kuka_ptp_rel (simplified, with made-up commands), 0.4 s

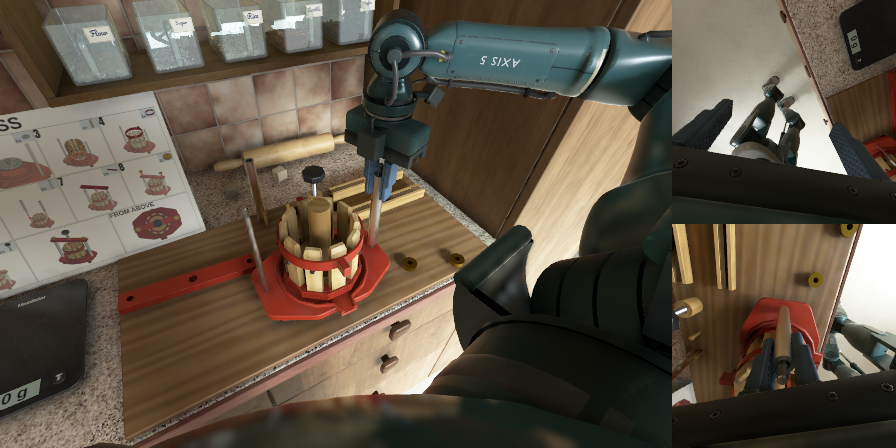R joints 124 78 -117 120 -81 91 -61, 368 -349 1096, 1 1 -100, -98 -19 -1, 18. L joints 134 71 -94 127 -55 111 -78, 283 281 1244, 0 0 -100, 65 -76 0, 110. Torso joints 479. Base. Head -38 45. Camera 94 -50 1410, 56 -44 -70, -61 -79 0

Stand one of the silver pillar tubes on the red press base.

R: PTP_REL {A1 -1.37, A2 0.16, A3 -0.57, A4 0.17, A5 -1.21, A6 -1.49, A7 -0.04}
R: GRIP(0.0)
L: PTP_REL {A1 -0.04, A2 -0.08, A3 -0.03, A4 -0.06, A5 -0.03, A6 -0.03, A7 -0.01}
